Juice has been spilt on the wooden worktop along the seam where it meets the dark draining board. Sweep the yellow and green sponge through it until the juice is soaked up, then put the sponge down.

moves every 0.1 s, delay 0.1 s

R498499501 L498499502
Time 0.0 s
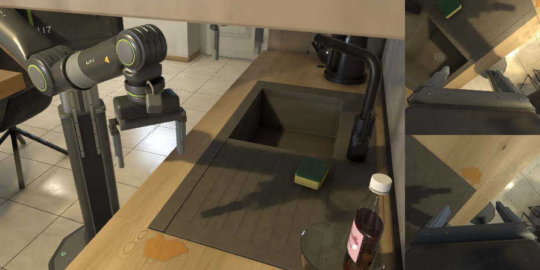C529 R480597395500600500408500461110e424565436 L527570474500600500408500461110e523462525

hold
L499499503
L501500504
L502502506
L503503508499501500500
L504503510
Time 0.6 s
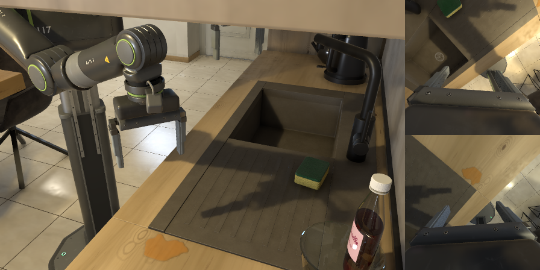C529 R480597395500600500408500461110e424565436 L528571475500600500408500461110e525463527

L505504511499501500500
L506507512499501500500
L507509512499501500500
L508510511499501499500
L509512510498501498500
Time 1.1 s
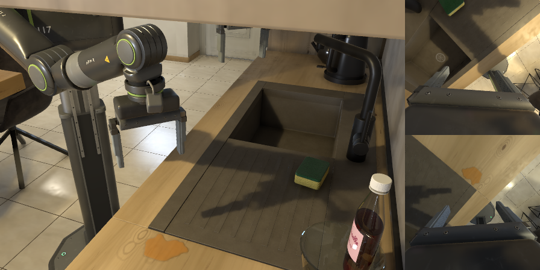C529 R480597395500600500408500461110e424565436 L532575480499600498407498463110e534476541

L508514508497500497500
L508515507496499497500
L509516505495498496500e515552526
L509517502494497495500e512554522
L508518500494497495500e508556518
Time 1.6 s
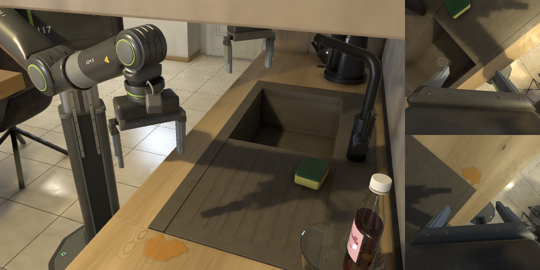C529 R480597395500600500408500461110e424565436 L538583483504600491407500462110e543499555

L506518496494496495500e505561517
L505517494493494494500e502563512
L504515491492493494500
L503514490492492495500
L501513489492491496500
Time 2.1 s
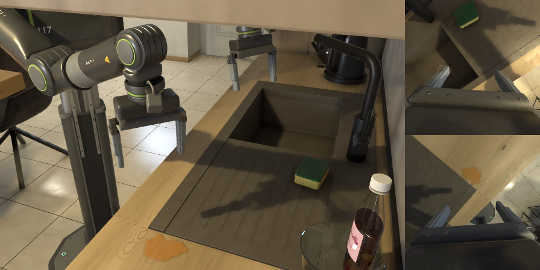C529 R480597395500600500408500461110e424565436 L542594480516597479412504453110e545530563

L500512488493490496500
L499510487493490496500
L497508488493490497500
L496507489493491498500
L496505491494491498500
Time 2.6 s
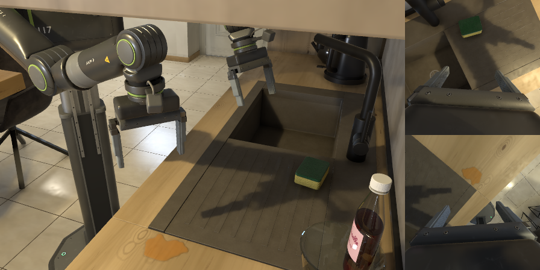C529 R480597395500600500408500461110e424565436 L543601473527592470422502437110e539560560

L496504492495492498500
L496503493496493499500
L496502495497494499500
L497501496498496499500
L497500498498497500500
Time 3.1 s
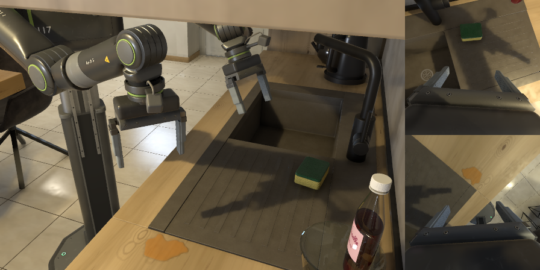C529 R480597395500600500408500461110e424565436 L541603468534588467433498426110e532576555

hold
hold
L499499501
hold
hold
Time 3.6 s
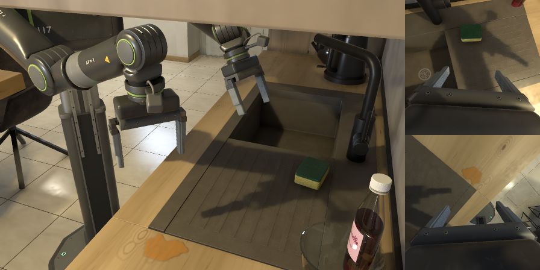C529 R480597395500600500408500461110e424565436 L541604467535587466435497424110e531578555

hold
hold
L497498501
hold
hold
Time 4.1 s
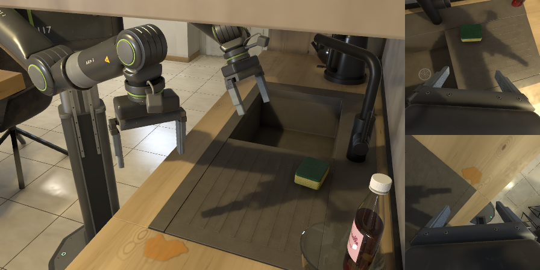C529 R480597395500600500408500461110e424565436 L541603467535587466434497425110e531578555

hold
R497498498 L503500497500499500500
R495496495499501499500 L509502492501498500500
R492494489497502498500 L516505485501497500500
R489492484496503498500 L524507479501496501500
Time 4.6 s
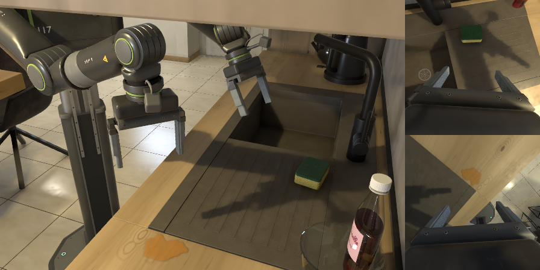C529 R480596393500600500408500462110e424565435 L543604465535588467436497424110e531580552

R486489479496504498500 L529510475502496501500
R484486475495505497500 L531512474502495501500
R483485475494505497500 L531514473502495501500
R482485476494505498500 L530516474502495500500
R484487480495504498500 L527519478502495500500
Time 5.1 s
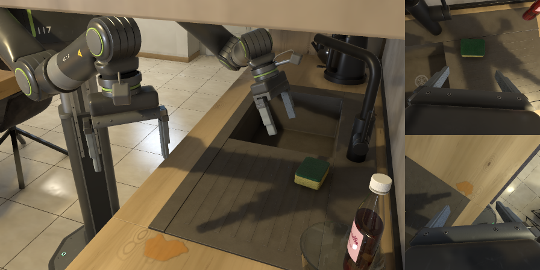C529 R473590381505599490405501469110e419566430 L560611452535590473442498418110e529586534

R487489485495503498500 L523520483501496500500
R490492490 L515516490501497500500
R493494495498501499500 L507511495
R495496498 L502505499500499499500
R497499500
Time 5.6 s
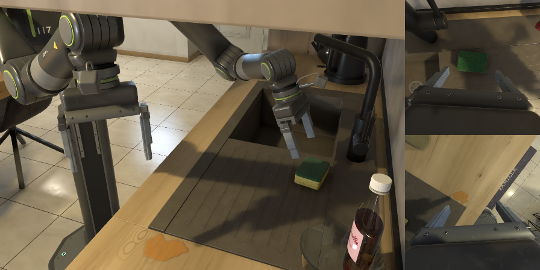C529 R467585373507598483404502474110e416566426 L571621443536591478448500415110e526590522

hold
hold
hold
hold
R497498502
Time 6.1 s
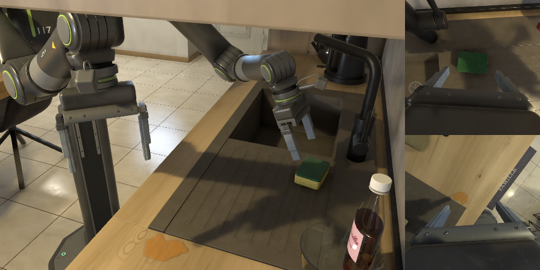C529 R467585372507598483403502474110e415566426 L571621443536591479448501414110e526590522

hold
L499499501
hold
hold
hold
